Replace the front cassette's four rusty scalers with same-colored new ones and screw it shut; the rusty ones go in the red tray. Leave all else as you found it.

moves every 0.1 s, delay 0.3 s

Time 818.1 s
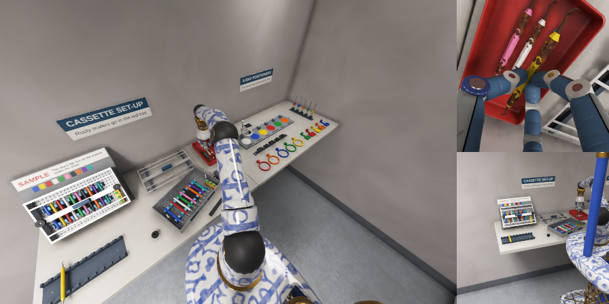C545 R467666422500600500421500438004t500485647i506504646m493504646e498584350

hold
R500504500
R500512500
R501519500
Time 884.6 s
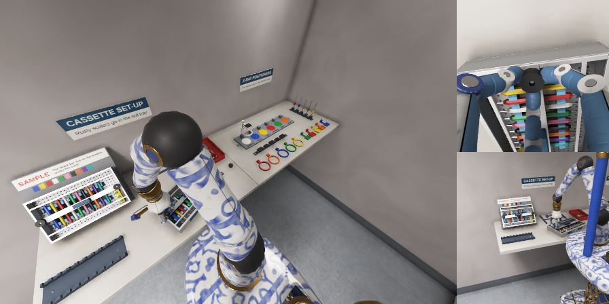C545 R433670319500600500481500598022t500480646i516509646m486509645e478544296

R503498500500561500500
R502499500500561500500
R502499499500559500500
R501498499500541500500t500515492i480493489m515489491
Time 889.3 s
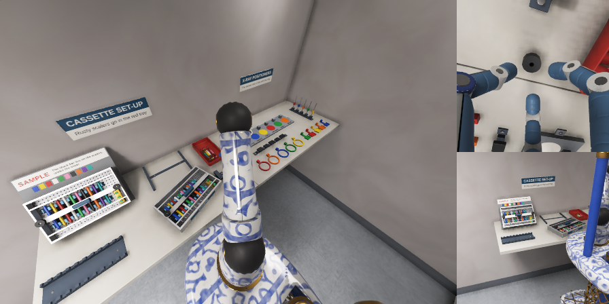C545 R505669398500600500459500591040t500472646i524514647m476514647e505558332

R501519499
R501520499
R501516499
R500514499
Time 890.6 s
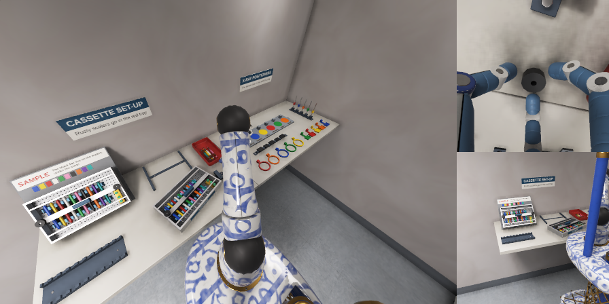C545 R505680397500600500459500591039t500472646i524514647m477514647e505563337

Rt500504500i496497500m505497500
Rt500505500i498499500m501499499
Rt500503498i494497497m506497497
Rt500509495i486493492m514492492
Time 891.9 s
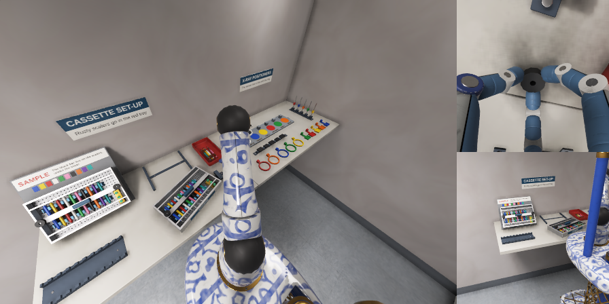C545 R505680397500600500459500591022t500481645i517509646m485509646e505563337

R500471500499464499500
R499464499499453499500
R494465496500448500500
R487472492500446500500
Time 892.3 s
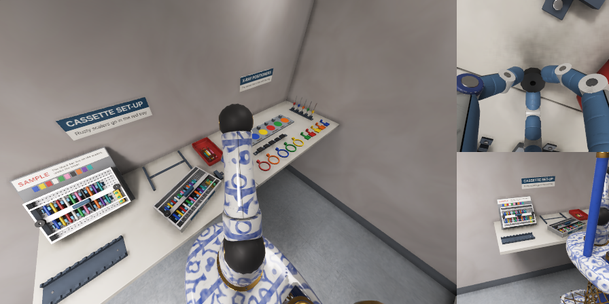C545 R505675397500600500440500580022t500481645i517509646m485509646e506561335

R477484485500444500500
R467494479499442500500
R462499475499441500500i478491489m519487488
R461501474500441500500
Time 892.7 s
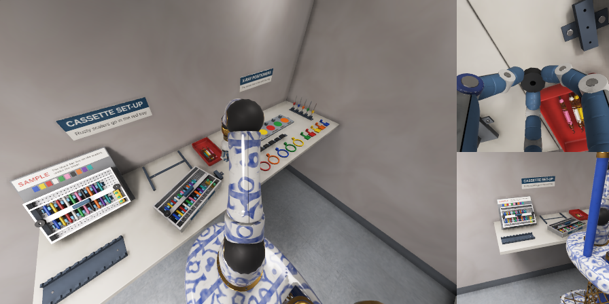C545 R501662395500600500401500517022t500481645i517509646m485509646e511555329

R461501474500441500500
R462500474500443500500
R466500477499448500500
R471500481499455500500
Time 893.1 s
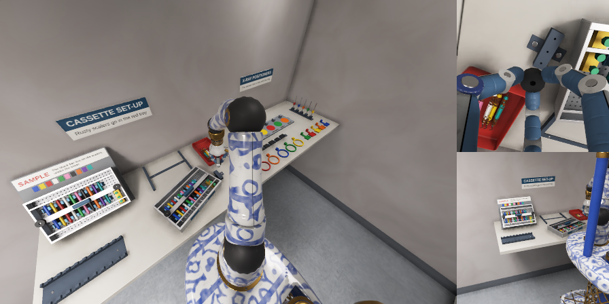C545 R486662385500600500423500437022t500481645i517509646m484508646e511551325

R477500485500465500500i480489488m520488488
R484500489500476501500
R492500494499488501500
hold
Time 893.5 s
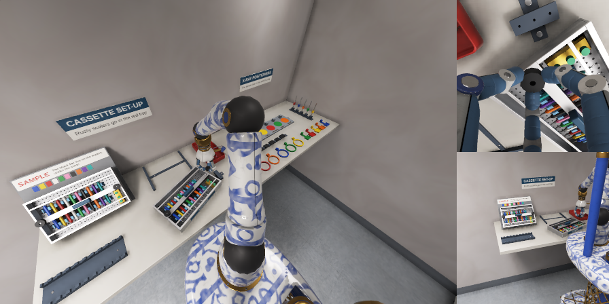C545 R472662376501600500484500401022t500481645i516510646m484508646e510550323

R500500501500500500500
hold
R500501500
R502505500
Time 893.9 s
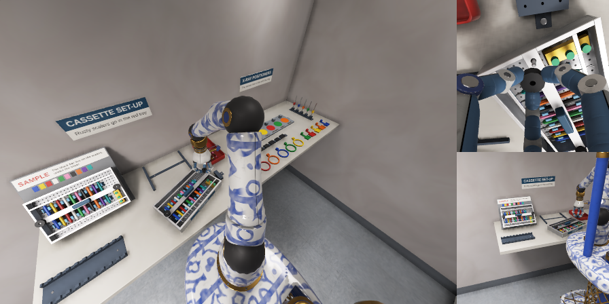C545 R469662374500600500500500400022t500481646i517509646m484508646e510550323

R503510499
R502510499
R501508500
R501506500
R501505500
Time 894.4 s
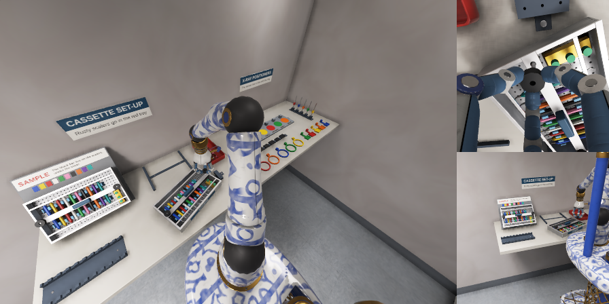C545 R470664374500600500500500400022t500481646i517509646m484508646e510551324

R500504500
R500504500
R500505500
R500505500
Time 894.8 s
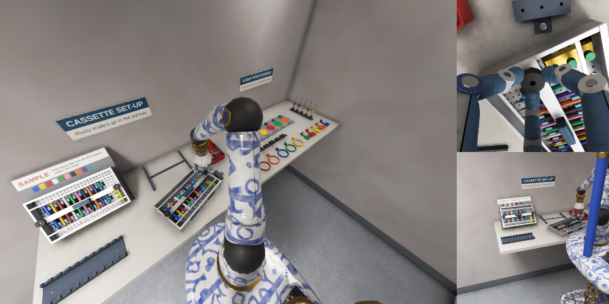C545 R470667374500600500500500400022t500481646i517509646m484508646e510552326

hold
hold
R500502500500523500500
R500502501500547500500
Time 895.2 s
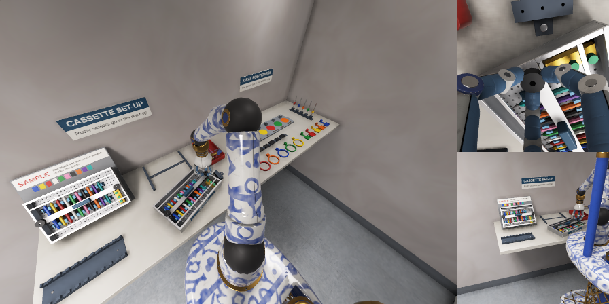C545 R470669374500600500500500400022t500481646i517509646m485508646e509553327

R500501501500558500500
R500501502500559500500
R500501502500559500500
R500501502500559500500
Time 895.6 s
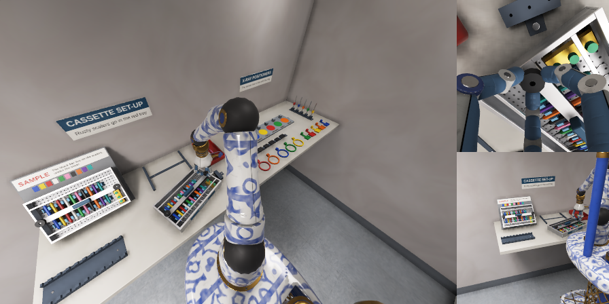C545 R470669374500600500469500405022t500481645i517509646m485509646e507552326

R501501502500559500500
R501501502500560500500i478491488
R501501502500559500500
R501501502501559500500m518486489
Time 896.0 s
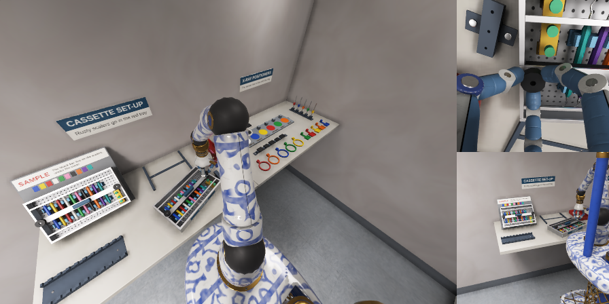C545 R470669374500600500408500460022t500481645i517509646m485509646e501551323

R502501501501560500500
R502501501500560501500
R502501501500559501500
R502501501500559500500
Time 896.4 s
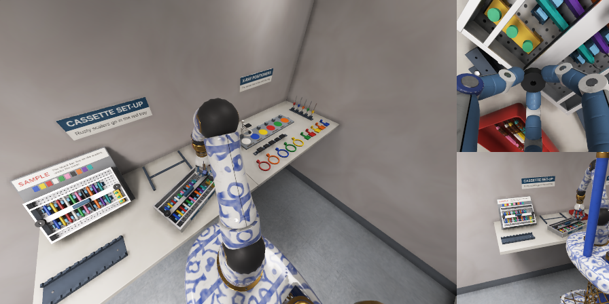C545 R471669374500600500409500542022t500481645i518509646m486509646e494551321

R502500501500559500500
R502500501500559500500
R502501500500559500500
R501500500500560500500
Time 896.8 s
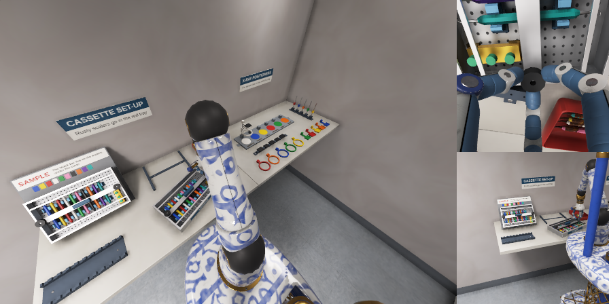C545 R471669374500600500472500596022t500481645i518509646m486509646e489550318

R501500500501560500500
R501500500501559500500
R501500500500559500500
R500500500500559500500t500517492i478493488m518487489
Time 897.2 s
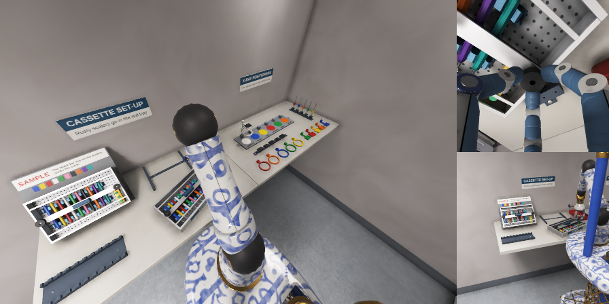C545 R471669374500600500554501584022t500480646i518508646m485508646e483551316

R500500500501559500500
R500500500501560500500
R500500500500559501500
R499500501500555501500t500513494i484493492m515490491
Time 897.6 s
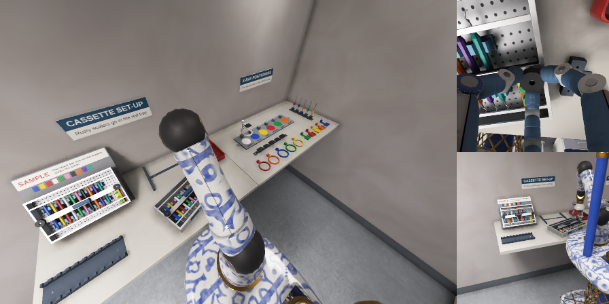C545 R471669374500600500599500516022t500480646i517508646m485508646e476553313

R499500501500534500500t500504499i495497498m505497498
R500500501501508499500t500499500i501500500m501500500
R501500501501477500500t500498500i501500500m499500500
R501500502500454500500t500498500i501501500
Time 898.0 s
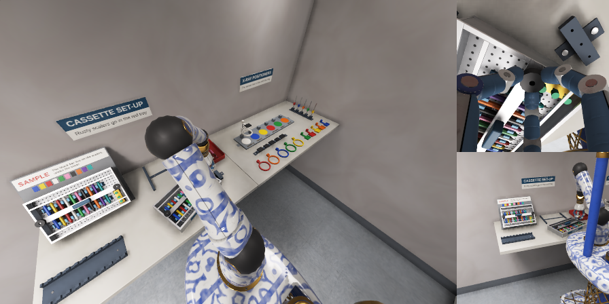C545 R470669373499600500578500437022t500480646i516509646m484508647e469556310

R501500502500444499500t500498500i502500500m499501500
R500500501500442499500t500496500i504502500m497503499
R500500500500442500500i504502500m496505499
R500500500499442500500i503502500m496505499
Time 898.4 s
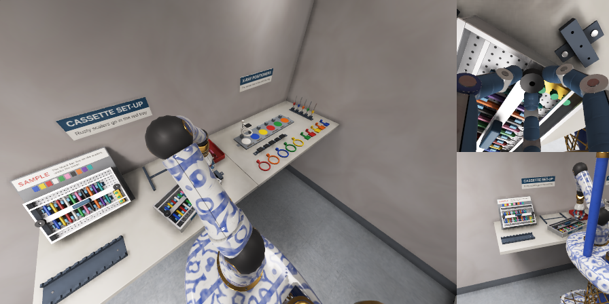C545 R471669374500600500590500456027t500478646i518510646m481508647e471555311

R500500500500442500500m498503500
R500500500500442500500i502501500
R500499500500442500500
R500500500500442499500
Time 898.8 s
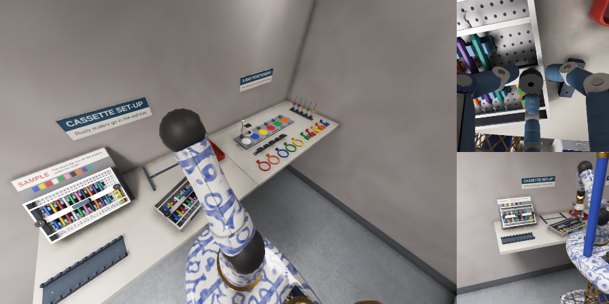C545 R471669374500600500593500538036t500474646i522512646m477513646e478552314

R501500500500442499500
R500500499499442500500
R500499499499442500500
R500500500500442500500
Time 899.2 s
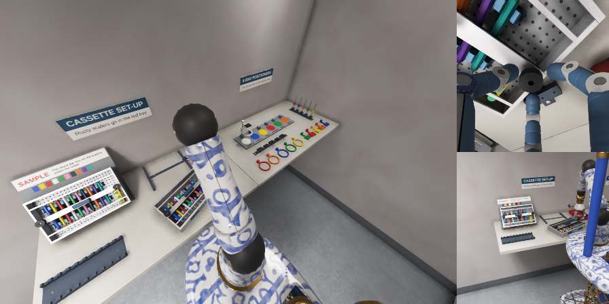C545 R471669374500600500533500594038t500474646i523513646m476514646e484551316

R500500500500442500500
R500500500500442500500
R500500500500442499500
R500500499500442499500
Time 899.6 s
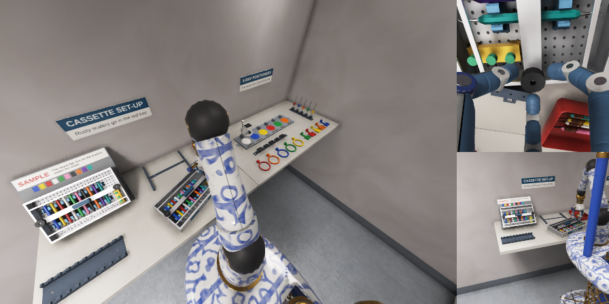C545 R471669374500600500451500587038t500474646i524513646m476514646e491550319

R500500499500443500500
R501500500500443500500
R501500500500442500500
R500499500500442500500t500501500i498499500m502499500
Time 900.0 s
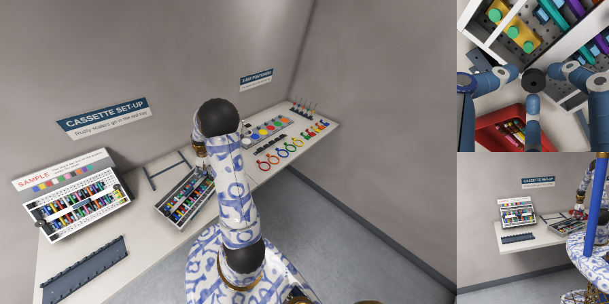C545 R471669374500600500402500522038t500474646i524513646m476514646e496550321

R500499500500442500500t500503500i496498500m504497500
R500500500500442500500
R500501500500442500500t500503501i496498500m504497500
R500500500500446500500t500503501i496498500m504498500
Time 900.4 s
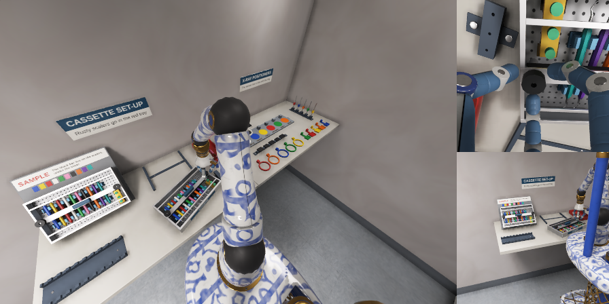C545 R471669374500600500418500442037t500474646i523513646m477514647e503551324

R500499500500465500500t500504500i496498500m504498500
R500500499t500505500i496498500m501500500
R500500499500498500500t500505500i501500500
Rt500503498i496497498m507497497
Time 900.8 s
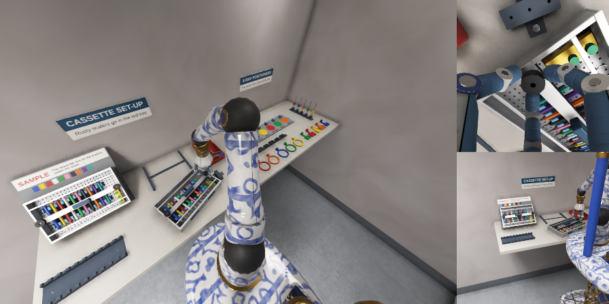C545 R471669374500600500487500401028t500478647i519511646m481510647e509553327

R500500500500504500500t500510495i487493494m516492493
R501500499500524500500t500516491i480488488m522488487
R501500499500545500500t500517492i479489488m523488487
R500500499500556500500
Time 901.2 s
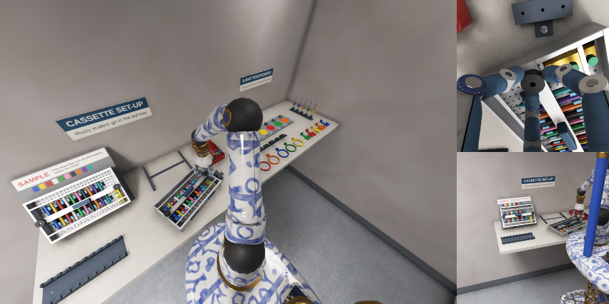C545 R471669374500600500499500400025t500480647i518510647m481510647e510553327

R500499500500558500500t500516492
R500499500500559500500m522487487
R500499500500559500500i479491488
R500499500500558500500
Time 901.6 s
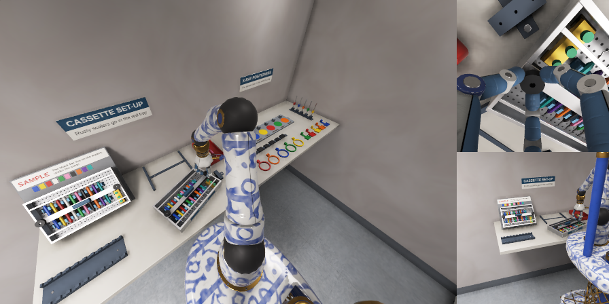C545 R471669374500600500448500414022t500481646i516508646m483510646e506552325

R500499500500558500500
R500499500500558500500i478493488m521486487
R500499500500558500500
R499499500500558500500
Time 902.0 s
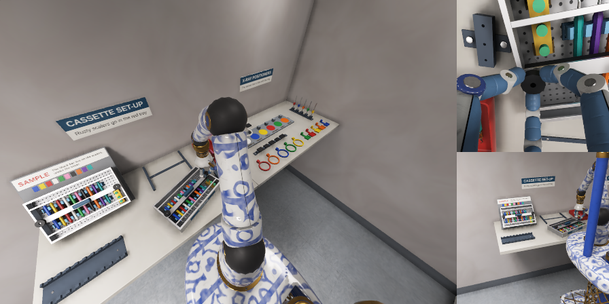C545 R471669374500600500402500482022t500482646i517507646m483510646e499551322

R500499501500559500500
R500499501500559501500
R500499501500558501500
R500499501500558500500
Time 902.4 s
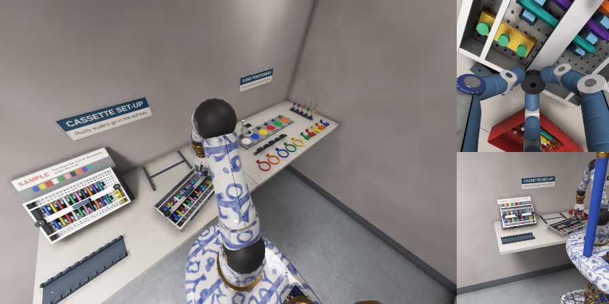C545 R471669373500600500421500561022t500482646i516508646m482509646e493550320

R500499502500558500500
R501499502500558500500
R501499502501559500500
R501499501501559500500
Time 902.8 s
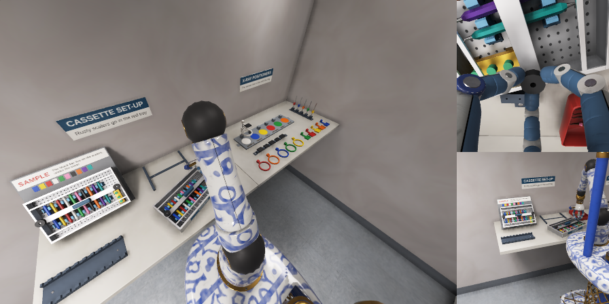C545 R470669374500600500494500600022t500482646i516508646m482509646e487551318

R501499501500558500500
R501499501500558500500
R501499501501558500500
R501499501501558500500
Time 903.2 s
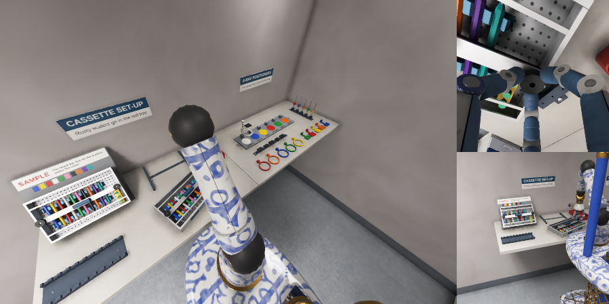C545 R470669374500600500571500570022t500481646i516508646m482508646e481552315

R501499501500558501500i479493488m523489487
R501499501500558501500
R501499501501554500500t500512495i484494492m518491491
R501499500501534500500t500504499i495498498m507497498
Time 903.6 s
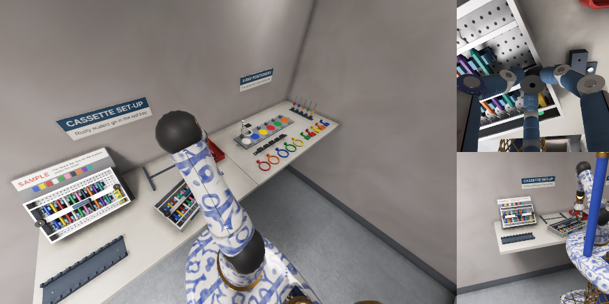C545 R470670374500600500600500494022t500481646i515509646m481508646e474554313

R501499500500508500500t500499500i501499500m500499500
R501499500500478499500t500498500i501500500m499499500
R500500500500455499500t500498499i501500499m499500499
R500500499500444499500t500498499i502501499m499501499
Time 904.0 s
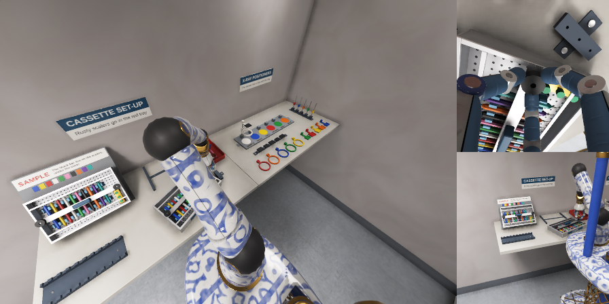C545 R471670374500600500572500430023t500482646i516510646m481509647e468556311

R500500499500441500500t500495500i505503500m497503499
R500500499499441500500t500495501i506503501m497504500
R500500500499442500500m498503500
R500500500500442499500m500502500
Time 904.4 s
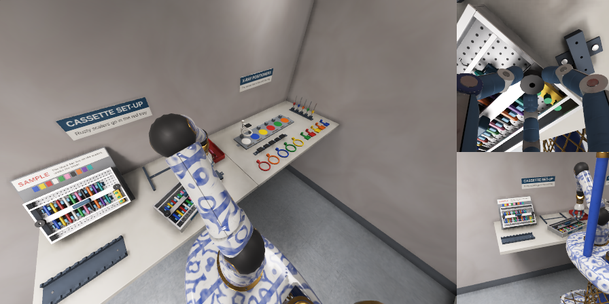C545 R471669374500600500597500475027t500479646i517510646m479509647e472554312

R500500500500442500500t500499500
R500499499500442500500
R501500500500442500500
R500500500500442499500
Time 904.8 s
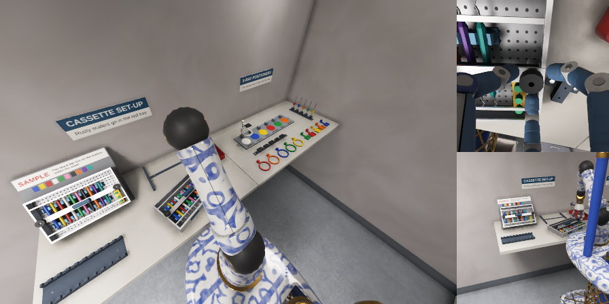C545 R470669374500600500582500557037t500474647i523513646m476513647e479552315

R500500500500442499500
R500500500499442500500
R500500499499443500500
R500500500500442500500
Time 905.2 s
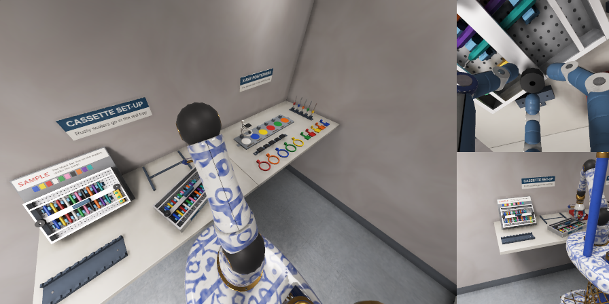C545 R471669374500600500512499599038t500473647i523513646m477513647e486551317

R500500500500442500500
R501500500500442499500
R500500499500442499500
R500500499500442500500
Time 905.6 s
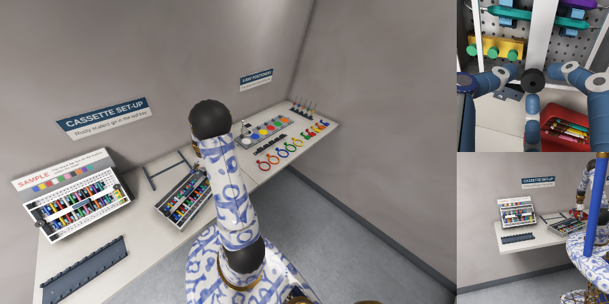C545 R470669374500600500434500576038t500473647i523513646m477513647e492550319

R500500500499442500500
R500500500500442500500
R500499500500442500500t500503500i498499500m502499500
R500499499500442500500t500505500i496498500m504498500
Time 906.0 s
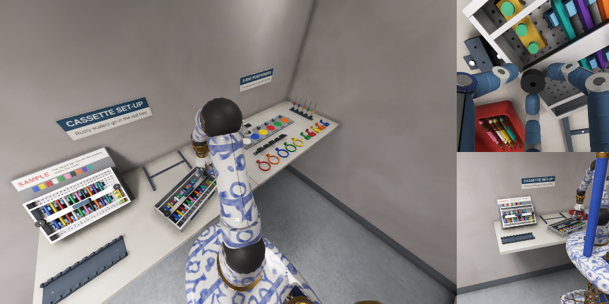C545 R471669374500600500400500501038t500473647i523513646m477513647e498550322

R500500500500442500500t500505500i496498500m504498500
R500501500500442500500t500505500i496498500m504498500
R500500500500446500500t500505500i496498500m504498500
R500500500500466500500t500501500i496498500m504498500
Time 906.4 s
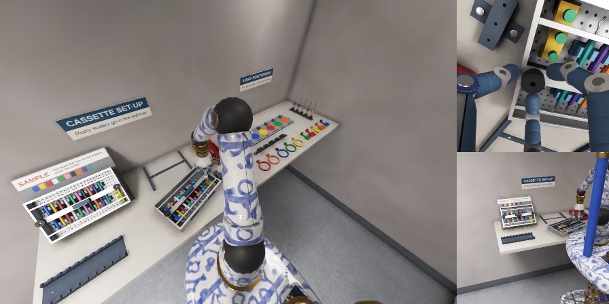C545 R471669374500600500433500426034t500476647i522512647m478512647e504552325

R500500499500487500500t500499500i496498500m505497500
Rt500505498i496497498m505498498
Rt500512495i489493494m512494494
R500500500500504500500t500519491i482489488m519490488
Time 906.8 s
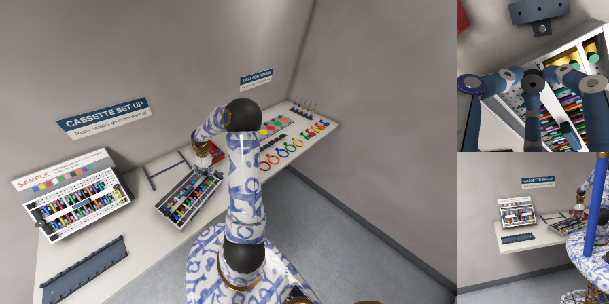C545 R471669374500600500497500400025t500480647i517510647m482510647e510553327

R500500500500524500500t500519491i480488487m521489487
R500499500500545500500
R500499500500556500500
R500499500500558500500
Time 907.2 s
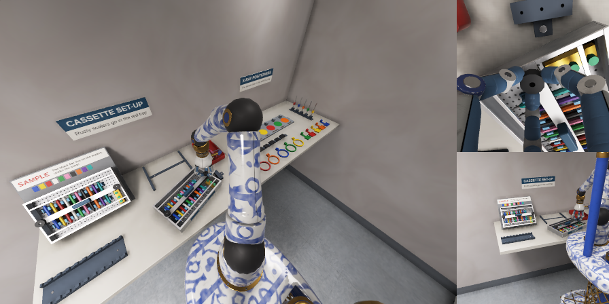C545 R471669374500600500497500400022t500481646i516509646m483509646e510553327

R500499500500558500500
R500499500500558500500
R500499500500558500500
R500499501500558500500
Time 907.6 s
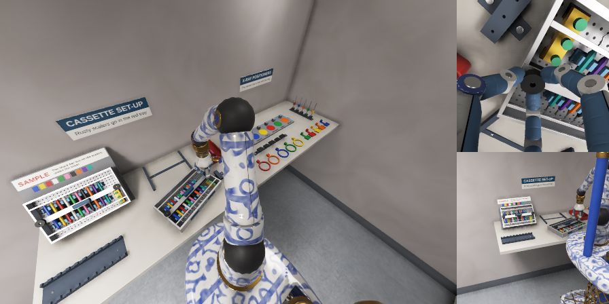C545 R471670374500600500431500427021t500481646i516509646m484510646e504552325

R500499501500559500500m519487488
R500499501500559500500
R500499501500558500500
R500499501500558500500
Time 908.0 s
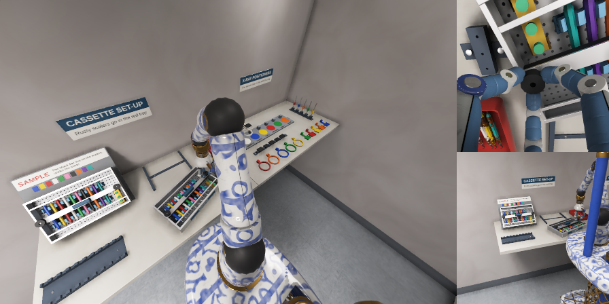C545 R471670374500600500400500503021t500482646i516509646m484510646e498551322

R500499501501558500500
R500499501501558500500
R500499501501558501500
R501499501500559501500
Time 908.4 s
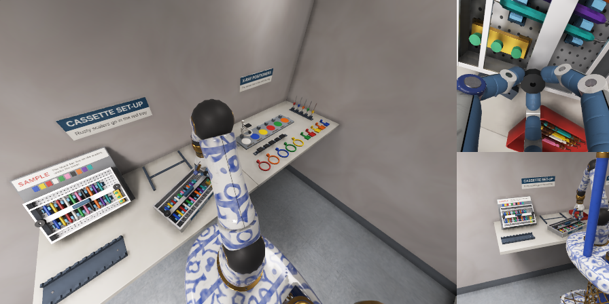C545 R470670374500600499436501577021t500481646i517509646m484510646e492551320

R501499502500559500500
R501499502500558500500
R501499501501558500500
R501499501501559500500
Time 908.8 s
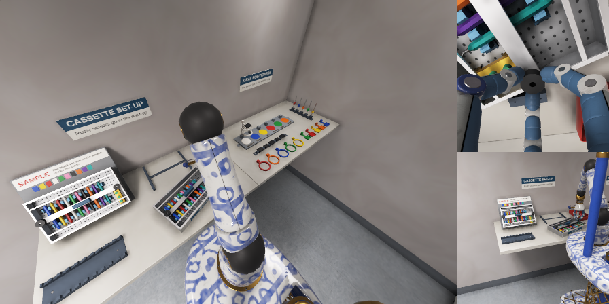C545 R470670374500600500515500599021t500481646i516509646m484509646e486551317

R501499501501559500500
R501499501500558500500
R501499501500558500500
R501498501501558500500
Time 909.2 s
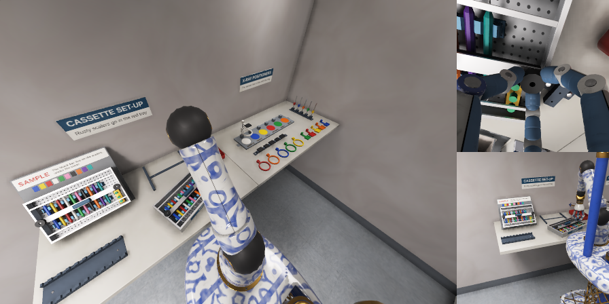C545 R471670374500600500584500554021t500481647i516509646m484509646e479552315

R501498500501558500500
R501499500500554500500t500514494i485491492m515490492
R501499500500534500500t500505498i495497498m505496498
R501498500500508500500t500499500i501500500m499500500
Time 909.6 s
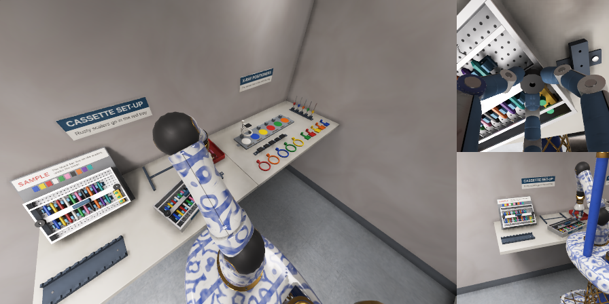C545 R470670374500600500596500473021t500481647i516509646m484509646e472554312

R501499500500477500500t500499500i501500500m499500500
R500499500500455499500t500498499i501501499m499501499
R500500500500444499500t500498499i502501499m499502499
R500500500500442500500t500495500i505503500m497504500
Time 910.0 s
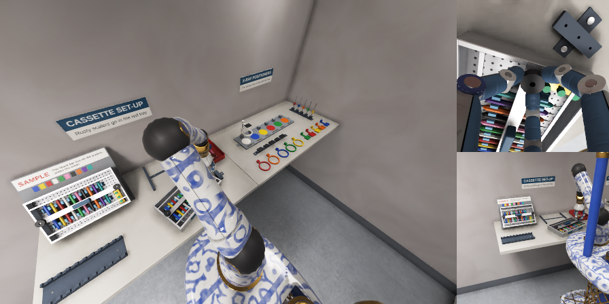C545 R471670374500600500572500431024t500480647i517510646m482510647e468556311

R500500500500441500500t500495500i505503500m496503500
R500500500500442499500i504502501
R500500500500442499500
R500500499499442500500
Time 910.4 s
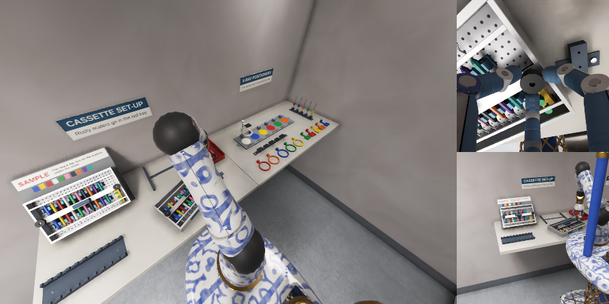C545 R471670374500600500600500496030t500477646i519511646m480511646e474553313

R500499500499442500500
R500500500500442500500
R500500500500442500500
R500500500500442500500
